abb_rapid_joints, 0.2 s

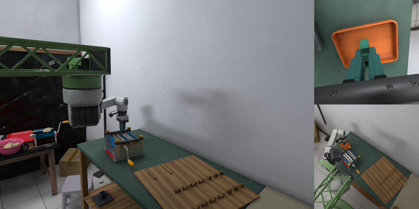R joints -68 76 76 50 -71 -91 26, 817 411 67, 1 0 -100, 9 100 0, 14. Torso joints 352. Base. Camera -2 -701 569, 72 67 -21, 69 -73 4
MoveAbsJ [-68.4,76.3,75.9,49.7,-70.9,-91.4,25.9], vmax, fine, tool0;
g_MoveTo 13.8;
Set_torso [352.5];
Set_base [0.0,0.0,0.0];

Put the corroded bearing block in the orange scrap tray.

MoveAbsJ [-68.1,75.3,76.0,48.9,-70.2,-90.3,26.4], vmax, fine, tool0;
g_MoveTo 0.0;
